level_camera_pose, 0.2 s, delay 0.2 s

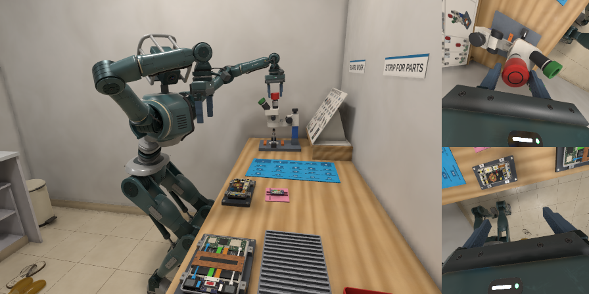R -61 152 885, 0 100 0, -23 0 -97, 110. L 318 158 1555, 4 100 0, -100 4 -1, 58. Base. Camera 484, -1 29 96, 100 5 0
R485538471500600500477500403110 L580540639504600500400504499058 B500500500

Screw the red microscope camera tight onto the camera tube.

L580540639504600501429503430058
